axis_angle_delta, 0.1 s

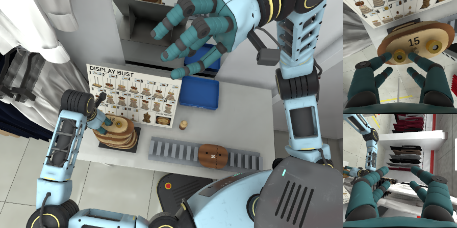R 365 142 767, -12 96 -25, -2 25 97, 44, tips 19 -30 131, 19 30 131, -19 30 131, -19 -30 131. L 474 351 270, 0 1 -100, -72 -69 -1, 32, tips 19 24 131, 19 -24 131, -19 -24 131, -19 24 131. Base. Camera 203 226 1006, 28 -20 -94, -35 -93 9

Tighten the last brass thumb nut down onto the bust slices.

right position: 0.0 0.0 0.0; gripper: 4.5; index: 0.0 0.0 0.0; middle: 0.0 0.1 0.0; ring: 0.0 -0.1 0.0
left position: -0.6 -1.1 0.0; rotation: 0.00 0.00 1.00 40.0; gripper: 3.3; thumb: 0.0 0.1 0.0; index: 0.0 0.0 0.1; middle: 0.0 0.0 -0.1; ring: 0.0 0.0 -0.1
base: 0.0 0.0 0.0
